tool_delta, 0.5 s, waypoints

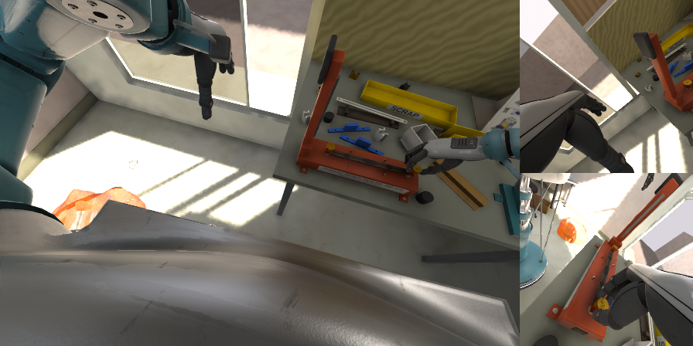R 430 476 242, 0 100 0, -88 0 48, 17, tips 16 29 124, 24 61 125, 6 60 125. L -77 253 293, 0 100 0, -24 0 -97, 96, tips 15 12 123, 21 -106 124, 4 -106 125. Base. Camera 1360, 0 90 43, 100 0 0

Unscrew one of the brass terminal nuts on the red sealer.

R501498500500500373486t498511497i499494498m500495498 L500500500 B500500500
